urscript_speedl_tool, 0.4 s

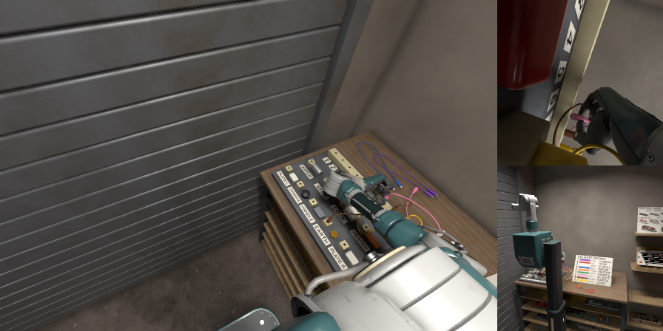R 491 668 368, 76 39 -52, 58 -4 82, 1, tips 15 35 106, 19 56 108, 6 46 63, -10 43 55, -22 42 50. Base. Head -25 52. Camera 1592, 0 79 62, 100 0 0

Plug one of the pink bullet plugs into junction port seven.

speedl(in_tool([0.010, -0.002, 0.005, 0.00, 0.01, 0.01]), a=5)
rq_move(253)
set_thumb([0.000, 0.000, 0.000])
set_index([0.000, 0.000, 0.000])
set_middle([0.000, 0.000, 0.000])
set_ring([0.000, 0.000, 0.000])
set_little([0.000, 0.000, 0.000])
set_base([0.000, 0.000, 0.000])
set_head([0.00, 0.00])
